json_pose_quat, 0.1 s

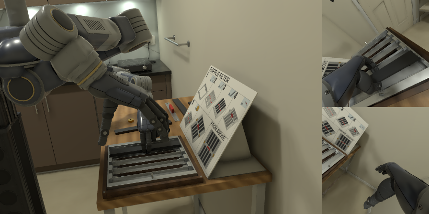R 329 -472 1136, 0 0 -100, 100 0 0, 96, tips 15 -12 123, 21 106 124, 4 106 125, -13 107 122, -28 104 102. L 383 -61 891, -1 0 -100, -2 100 0, 34, tips 14 -21 124, 24 -70 125, 7 -70 125, -11 -43 56, -22 -42 51. Base. Camera 317 -968 1370, 14 93 -34, 98 -17 -7
{"right": {"position": [0.329, -0.472, 1.136], "rotation": [0.001, -0.707, -0.707, 0.001], "gripper": 0.096, "thumb": [0.015, -0.012, 0.123], "index": [0.021, 0.106, 0.124], "middle": [0.004, 0.106, 0.125], "ring": [-0.013, 0.107, 0.122], "little": [-0.028, 0.104, 0.102]}, "left": {"position": [0.383, -0.061, 0.891], "rotation": [0.004, 0.009, -1.000, -0.001], "gripper": 0.034, "thumb": [0.014, -0.021, 0.124], "index": [0.024, -0.070, 0.125], "middle": [0.007, -0.070, 0.125], "ring": [-0.011, -0.043, 0.056], "little": [-0.022, -0.042, 0.051]}, "base": [0.000, 0.000, 0.000]}

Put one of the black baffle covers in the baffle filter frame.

{"right": {"rotation": [0.000, -0.707, -0.707, 0.002]}, "left": {"position": [0.382, -0.060, 0.893], "thumb": [0.014, -0.022, 0.124], "index": [0.024, -0.069, 0.125], "ring": [-0.010, -0.043, 0.056], "little": [-0.021, -0.041, 0.051]}}
